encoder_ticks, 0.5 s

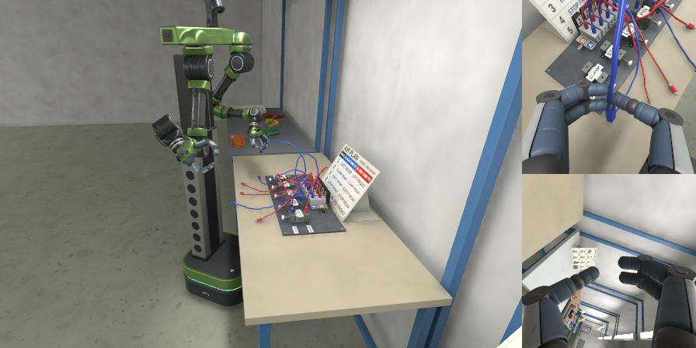R joints 75 13 114 40 -100 -80, 402 -612 417, 97 18 -16, 8 42 91, 24, tips 0 -21 130, 12 20 130, -12 20 131. L joints -1 -48 139 48 -79 41, 279 106 214, 63 -22 -74, -46 -88 -12, 2, tips 0 11 130, 12 -9 131, -12 -8 130. Torso joints 796. Base. Camera 961 -1466 804, -37 83 -40, 91 41 0
2897,2194,3350,2506,905,1135,24,0,-21,130,12,20,130,-12,20,131,2038,1503,3631,2600,1146,2519,2,0,11,130,12,-9,131,-12,-8,130,796,0,0,2048

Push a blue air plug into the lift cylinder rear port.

2897,2194,3350,2506,905,1135,24,0,-22,129,12,20,130,-12,20,130,2037,1503,3631,2599,1148,2520,0,0,6,127,12,-5,129,-12,-6,130,796,-1,-9,2058
